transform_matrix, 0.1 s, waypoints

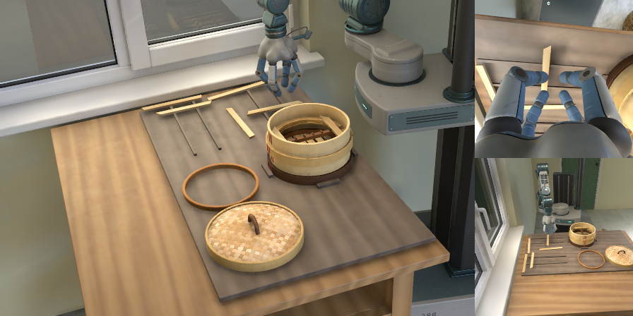R 381 -58 104, -4 3 -100, 48 88 1, 37, tips 0 -28 157, 27 0 158, 0 28 158, -28 0 157. Base. Camera 622 1754 1045, -4 -84 -54, -99 11 -8
matrix: -0.879 0.476 -0.035 0.381 0.476 0.879 0.025 -0.058 0.043 0.005 -0.999 0.104; gripper: 0.037; thumb: 0.000 -0.028 0.157; index: 0.027 0.000 0.158; middle: 0.000 0.028 0.158; ring: -0.028 0.000 0.157
base: 0.000 0.000 0.000

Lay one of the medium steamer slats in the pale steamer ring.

matrix: -0.825 0.565 -0.003 0.387 0.565 0.825 0.001 -0.075 0.003 -0.001 -1.000 0.088; thumb: 0.000 -0.028 0.158; index: 0.028 0.000 0.158; middle: 0.000 0.027 0.158; ring: -0.028 0.000 0.158
